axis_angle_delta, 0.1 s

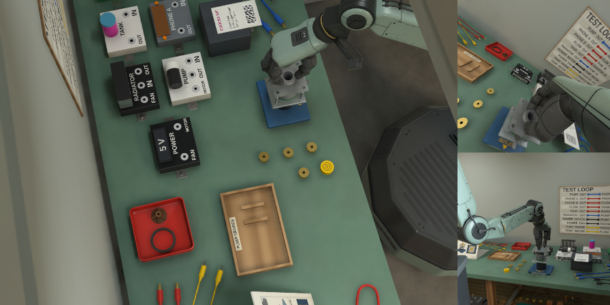R 526 -350 155, 0 0 -100, 90 -44 0, 26, tips 20 33 149, 31 77 150, 8 78 150, -13 51 67. Base. Camera 1046 186 1591, -20 -29 -94, -84 54 1

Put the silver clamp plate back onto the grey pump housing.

position: 0.0 0.0 -0.3; rotation: -0.60 -0.78 -0.16 0.1; gripper: 1.1; thumb: 0.2 1.9 -0.5; index: -0.2 -1.0 -0.3; middle: 0.0 -0.9 -0.3; ring: 0.0 0.0 0.0
base: 0.0 0.0 0.0
